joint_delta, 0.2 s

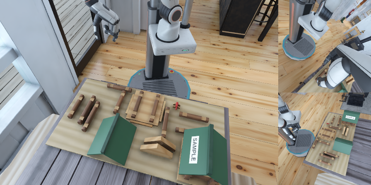R joints 66 15 90 -25 120 158, 289 -408 288, 13 -19 -97, -2 98 -20, 42, tips 21 21 177, 21 107 178, 9 62 105, -14 57 94, -31 55 85. Torso joints 473. Base. Camera 1177 -322 872, -63 7 -77, 10 99 0

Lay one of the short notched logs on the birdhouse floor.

R496497522589442528488t500510500i500494500m500500500r500500500l500500500 B500500500
